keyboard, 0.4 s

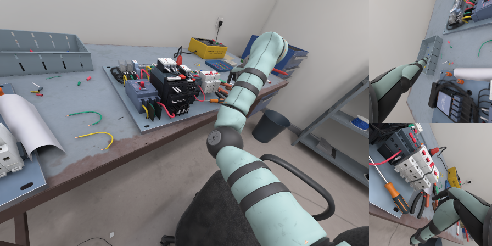R 270 214 521, 34 93 11, -31 0 95, 60, tips 12 -10 103, 13 89 104, 5 37 63. L -366 82 192, -23 96 -15, 28 -9 -96, 25, tips 47 -87 63, 22 -121 81, 3 -129 86. Base. Head -28 15. Camera 315, 16 65 74, 97 -24 0

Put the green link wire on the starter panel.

R> r1
